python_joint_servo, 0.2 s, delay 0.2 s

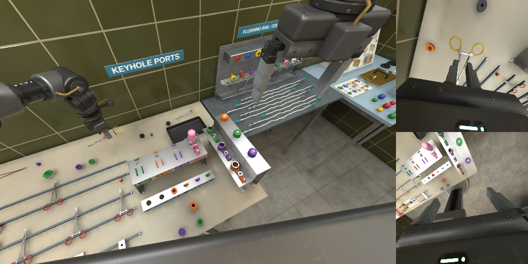R joints 145 35 -89 129 -84 55 -172, 327 -206 522, 0 0 -100, 0 -100 0, 110. L joints 90 32 -111 68 -70 7 -108, 612 343 120, 0 0 -100, -82 -57 -1, 19. Torso joints 828. Base. Camera 124 -12 696, 61 -9 -79, -14 -99 0
right.servo_j([2.527, 0.602, -1.551, 2.253, -1.467, 0.962, -2.998])
right.gripper.move(0.110)
left.servo_j([1.564, 0.555, -1.941, 1.185, -1.220, 0.127, -1.883])
left.gripper.move(0.019)
torso.move(0.828)
base.move(0.000, 0.000, 0.000)

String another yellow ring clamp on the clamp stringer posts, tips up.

right.servo_j([2.523, 0.604, -1.550, 2.260, -1.463, 0.958, -2.991])
left.servo_j([1.559, 0.809, -1.889, 1.625, -1.245, -0.026, -1.231])
left.gripper.move(0.016)
torso.move(0.830)
